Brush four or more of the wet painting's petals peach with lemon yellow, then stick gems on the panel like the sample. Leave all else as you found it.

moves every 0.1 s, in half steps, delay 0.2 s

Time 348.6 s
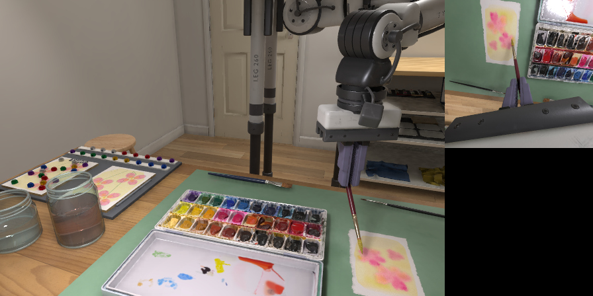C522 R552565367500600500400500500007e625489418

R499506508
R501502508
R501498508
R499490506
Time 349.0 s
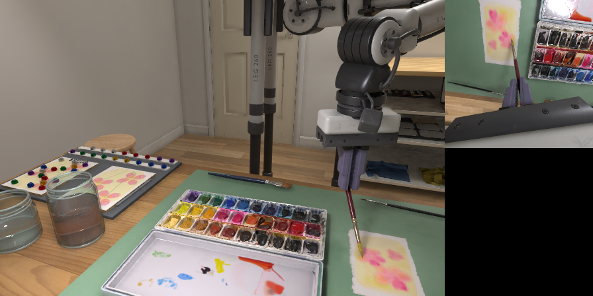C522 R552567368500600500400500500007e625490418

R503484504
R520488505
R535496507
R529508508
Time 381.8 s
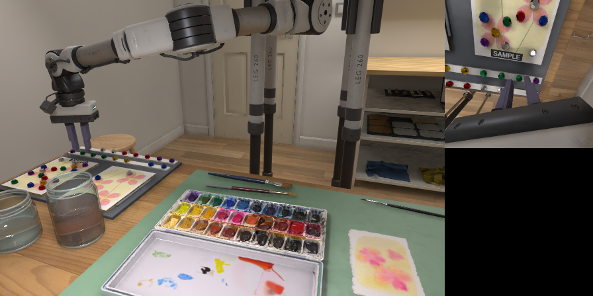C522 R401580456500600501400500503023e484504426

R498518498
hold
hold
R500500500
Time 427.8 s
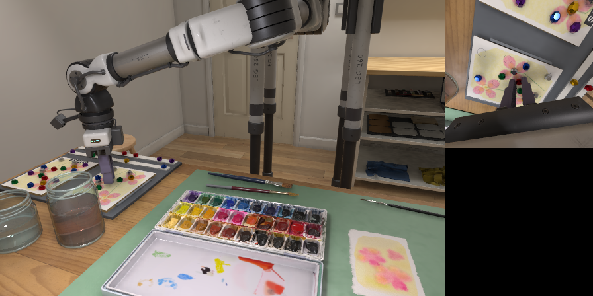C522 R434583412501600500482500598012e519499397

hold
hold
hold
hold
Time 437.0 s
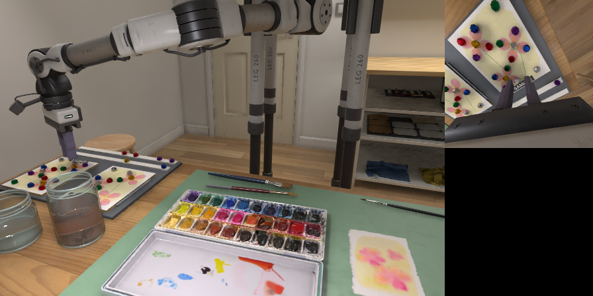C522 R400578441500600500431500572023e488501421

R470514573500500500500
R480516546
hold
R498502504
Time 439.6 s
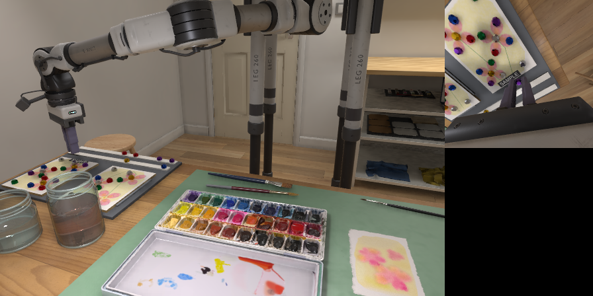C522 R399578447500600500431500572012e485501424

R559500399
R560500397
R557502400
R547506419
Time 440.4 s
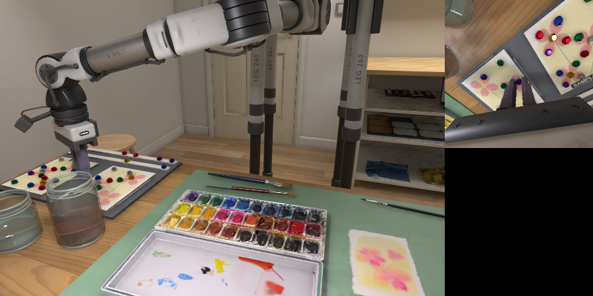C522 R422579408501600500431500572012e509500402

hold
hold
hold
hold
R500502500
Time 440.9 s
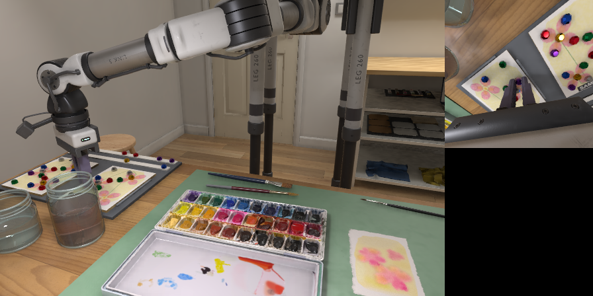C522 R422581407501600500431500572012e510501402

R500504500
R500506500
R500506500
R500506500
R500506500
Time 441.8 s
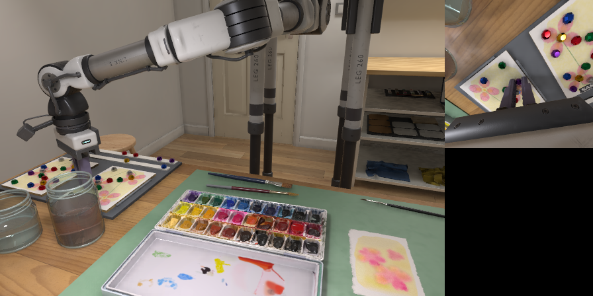C522 R422583407501600500431501572012e509502402

hold
hold
hold
hold
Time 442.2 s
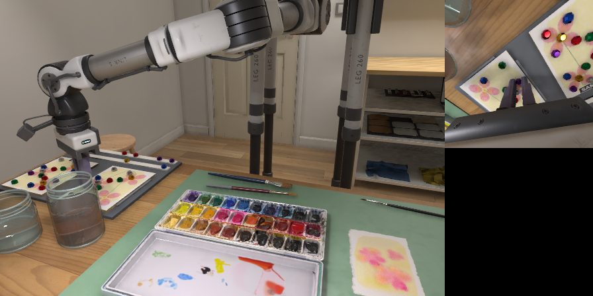C522 R422583407501600500431501572012e509502402

R500502500
hold
hold
R500502500500500500510
R500502500500500500508
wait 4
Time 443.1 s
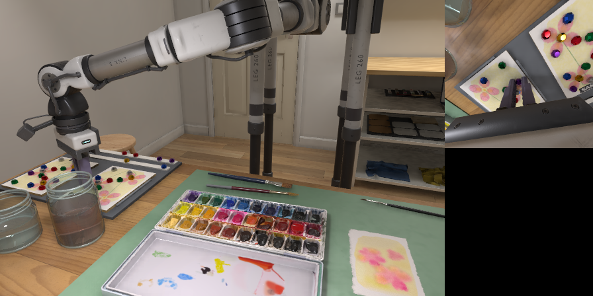C522 R422583407501600500431501572018e509502402

R500492500
R500482500
R505476511500500502503
R512480532
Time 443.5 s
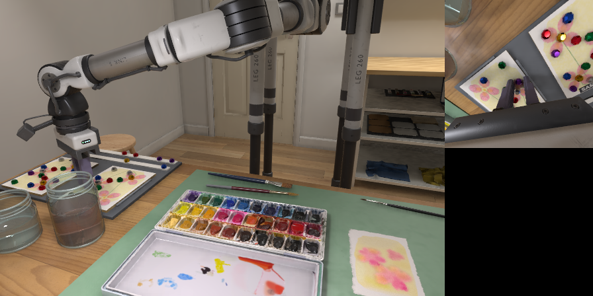C522 R422583407501600500431501572020e510502402

R525488560
R535494587
R541496604
R545498609
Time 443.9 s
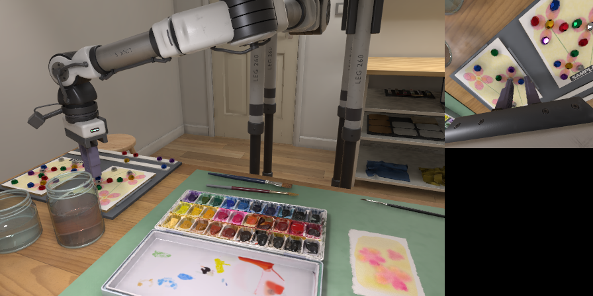C522 R426579415500600500431500572023e512499400

R540504598
R530514577
R518516549
R509510521
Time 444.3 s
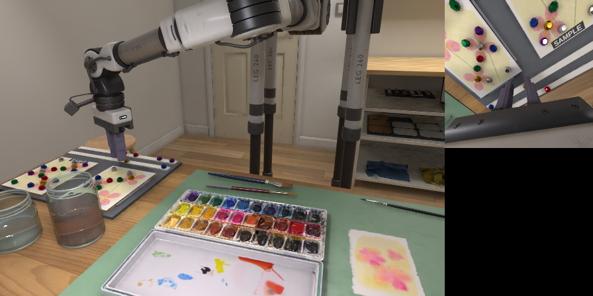C522 R434579436499600500431500572023e513496400

hold
hold
hold
hold
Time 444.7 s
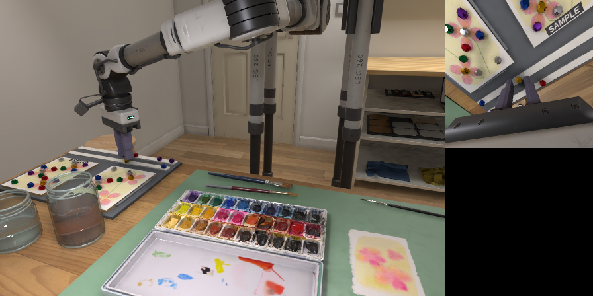C522 R435581440500600500431500572023e513497400

R500510500
R500518500500498500477
R500516500
hold
hold
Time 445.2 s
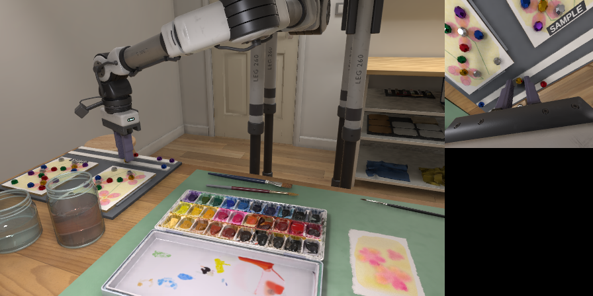C522 R435582440500600500430500572023e512498400

hold
hold
hold
hold
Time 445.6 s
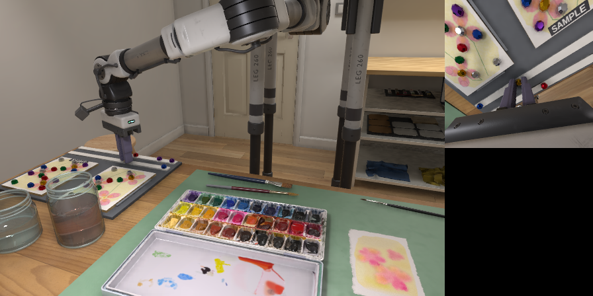C522 R435583440500600500430500572012e512498400

R500486500
R501472496
R501472478
R500484454
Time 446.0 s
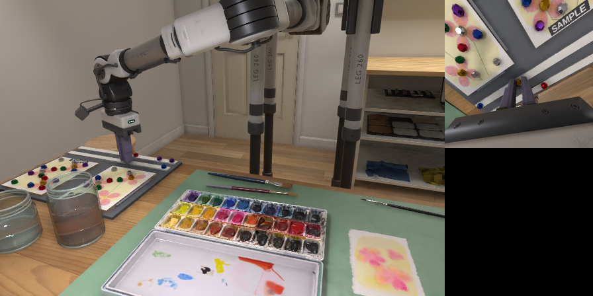C522 R435582440500600500430500572012e512498400

R500492421
R501494399
R502496387
R503500385
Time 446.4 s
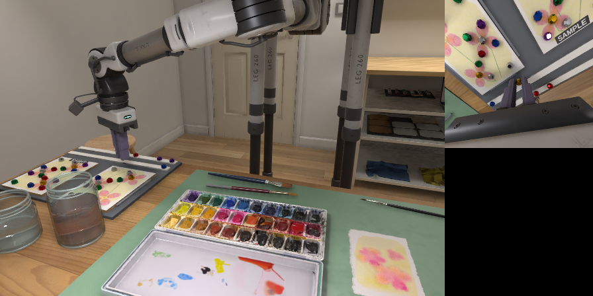C522 R436578432500600500430500572012e516496398

R503502385500500500500
R502502389
R502506407
R502512434
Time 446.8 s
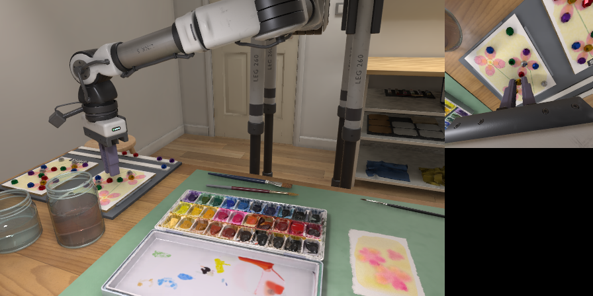C522 R436578408500600500430500572012e523496395

R500516466
R500518488
hold
R500506500
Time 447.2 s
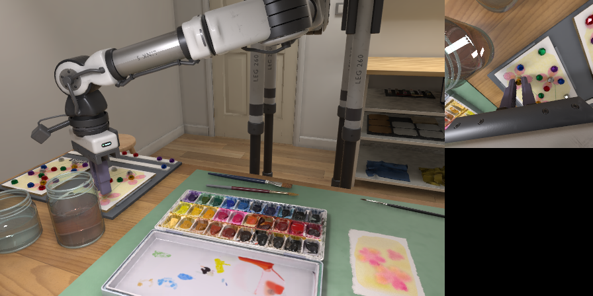C522 R437580394500600501430500572012e524499394

hold
hold
hold
hold
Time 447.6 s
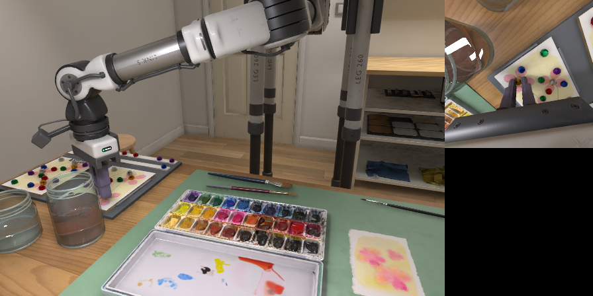C522 R437582394500600500430500572012e524499394

R498502502
R498504500
R498506500
R500506500
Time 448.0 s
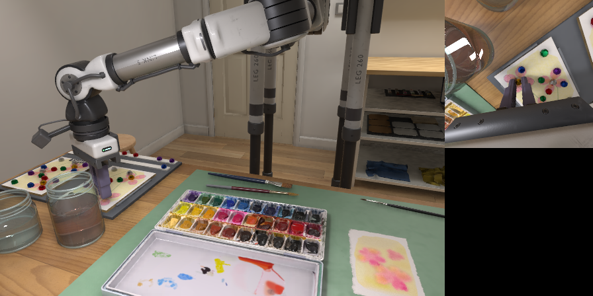C522 R437582394500600500430500572012e524499394

R500506502
R500504500
R500500500
hold
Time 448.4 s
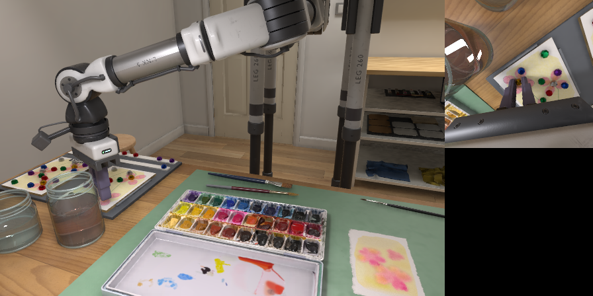C522 R437583394500600500430500572012e524500395

hold
hold
hold
hold
hold
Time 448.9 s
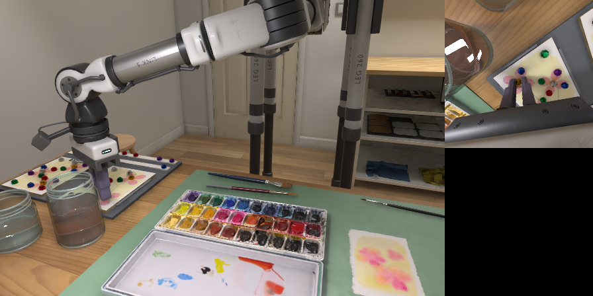C522 R437583394500600500430500572012e524500395

R500502500
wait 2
R500502500500500500510
R500502500500500500508
hold
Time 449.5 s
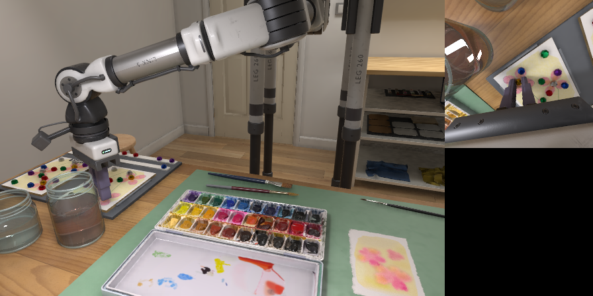C522 R437583394500600500430500572012e524500395

hold
R500494500
R500482500
R505478511500500500503
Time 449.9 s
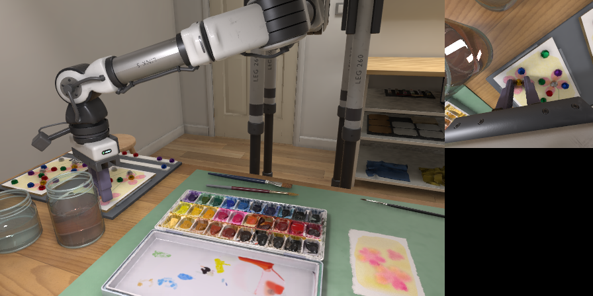C522 R437583394500600500430500572020e524500395

R513482528
R524488551
R533492573
R539496590
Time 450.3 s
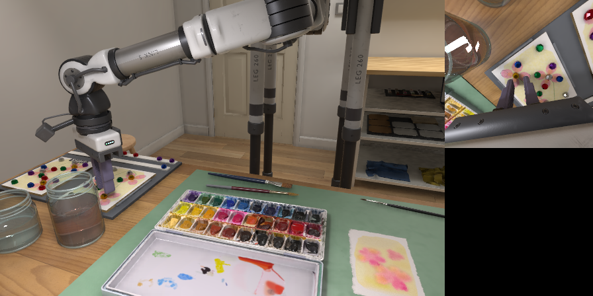C522 R438579397500600500430500572023e525498394

R540498594
R540498594
R540500594502502498500
R540500594
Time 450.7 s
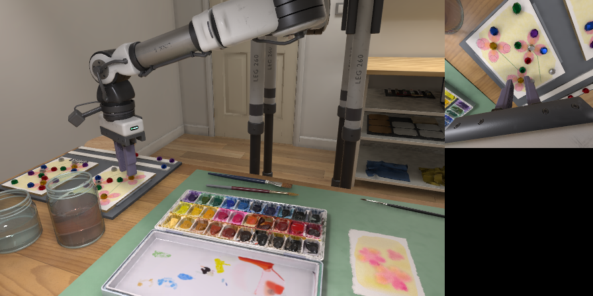C522 R446578415500600500430500572023e529495393

R541500592
R538504582500500500500
R530512566
R517514542
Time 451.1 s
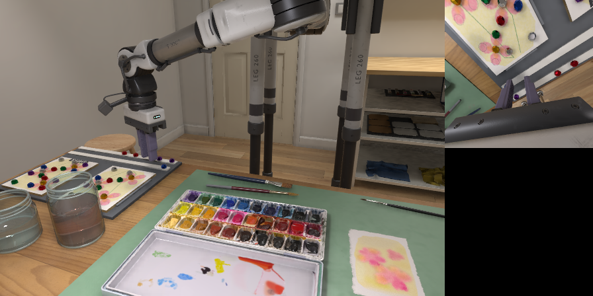C522 R454578434500600500431500572023e530493393

R508510519
hold
hold
hold
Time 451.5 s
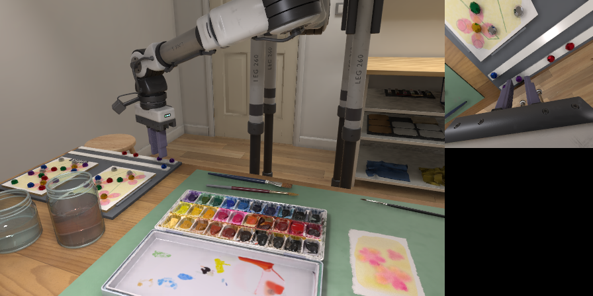C522 R457581442500600500431500572023e528493393

hold
R498510500
R498520500498500500476
hold
R500506500
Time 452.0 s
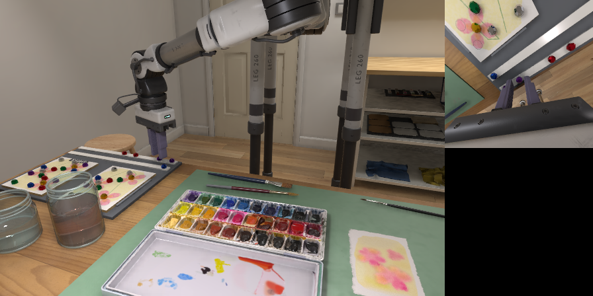C522 R457582441500600500431500572023e528494393

hold
hold
hold
R500486500
R498472498
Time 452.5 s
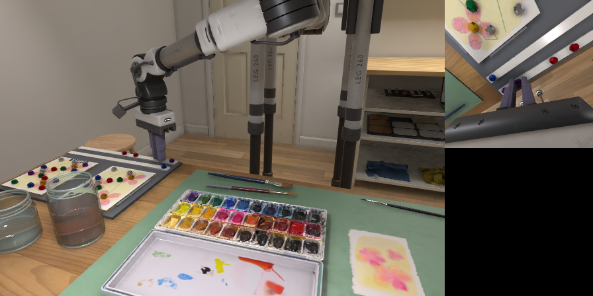C522 R457583441500600499431500572012e527495393

R493472479
R486484454
R476492422
R468494403
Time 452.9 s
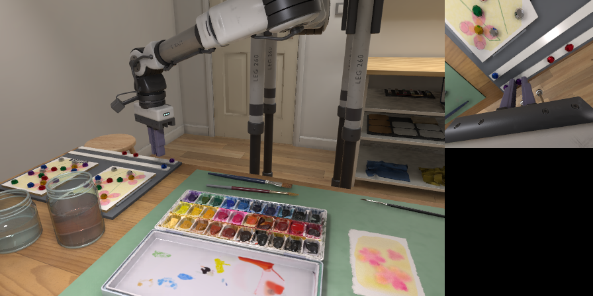C522 R456579440500600499431500572012e528492393

R464496390
R464500388500500500500
R464502388
R465502393
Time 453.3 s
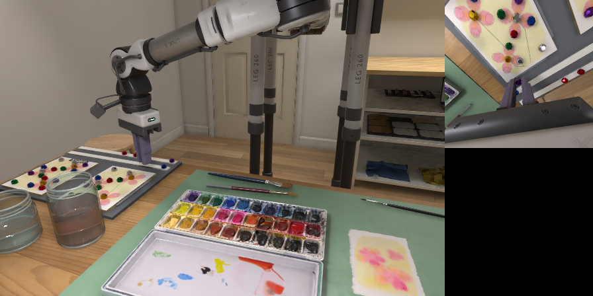C522 R451578425500600500431500572012e531492392

R471504412
R480510435
R488516466
R495518489
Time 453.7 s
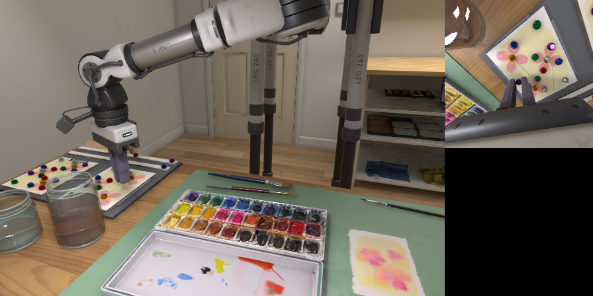C522 R444578400501600500431500572012e530495392

R498514500
hold
hold
hold
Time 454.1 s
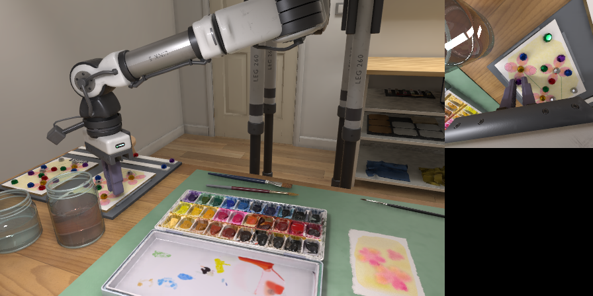C522 R442581396500600500431501572012e529497393

hold
hold
R502504500
R502506500
R502506500
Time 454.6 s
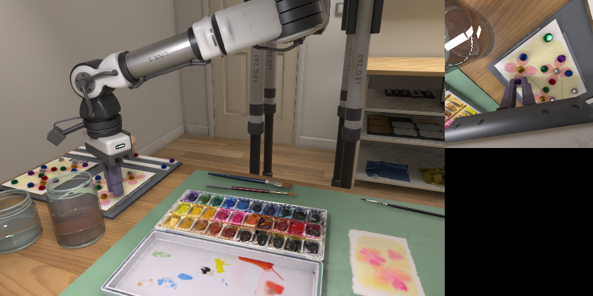C522 R442582396500600500431501572012e529497393

R500504500
R500504500
R500504500
R500500500
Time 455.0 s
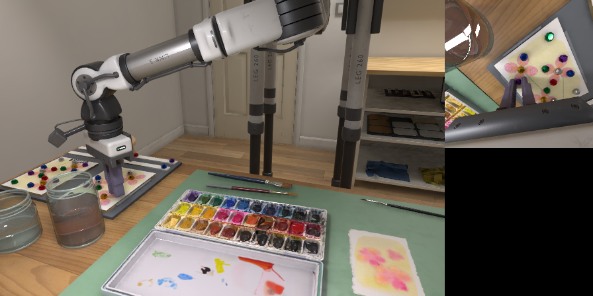C522 R443583396501600500431501572012e529498393

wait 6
R500502500
hold
hold
R500502500500500500510
R500502500500500500508
hold
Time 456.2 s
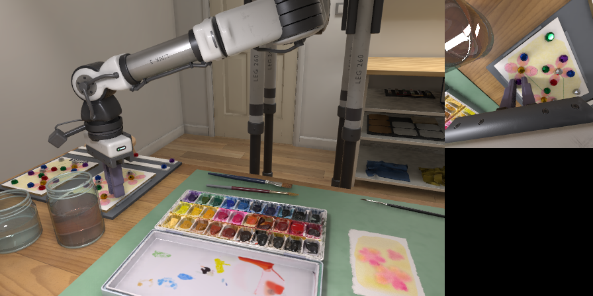C522 R443583396500600500431501572012e529498393

hold
R500494500
R500482500
R505478511500500500503
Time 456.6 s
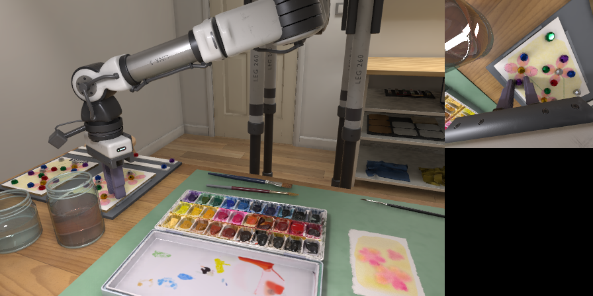C522 R443583396501600500431501572020e529498393

R516482530
R531488556
R546492581
R554496598
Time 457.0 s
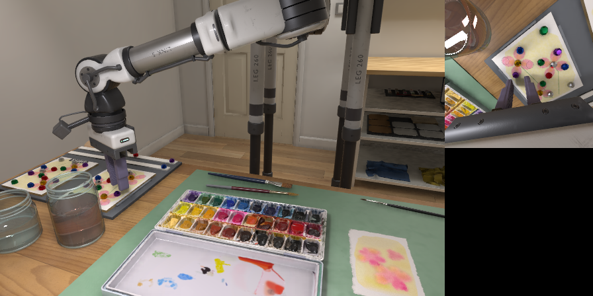C522 R445579400500600500431501572023e530496392

R557498602502500500500
R557498602
R558500600
R551504591
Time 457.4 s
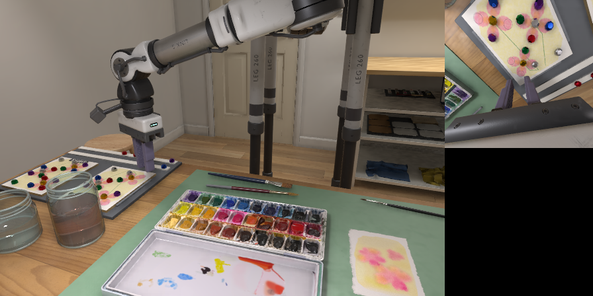C522 R454578417500600500431500572023e536492391

R539512572
R524514545
R512510520
hold
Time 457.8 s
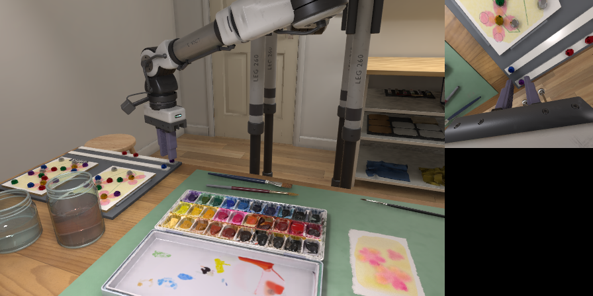C522 R465580436500600500431500572023e537491391

R500500500
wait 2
R500512500
R500522500500500500476
R500518500
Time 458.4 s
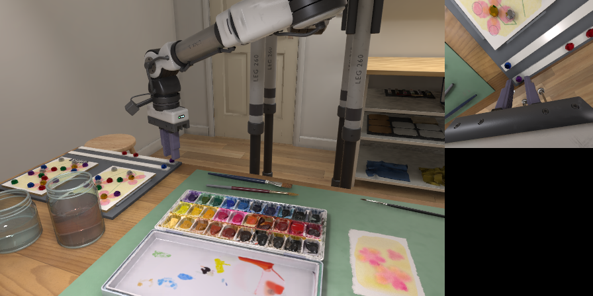C522 R465581438500600500431500572023e537491391

hold
R500500500
hold
hold
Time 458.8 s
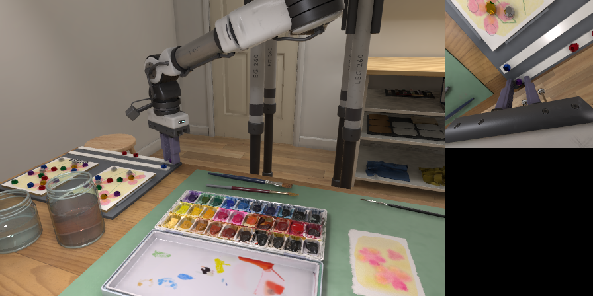C522 R465584438500600500431500572019e536493391

hold
hold
R500486500
R498472498
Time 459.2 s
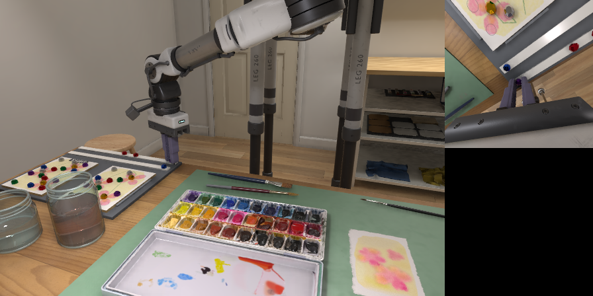C522 R465583438500600500431500572012e536493391

R490472487
R480484471
R468494452
R460496438
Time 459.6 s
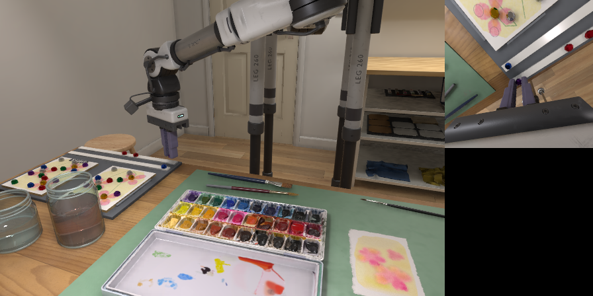C522 R465579437500600500431500572012e537491391

R454498434
R454500434
R461504445
R473510460
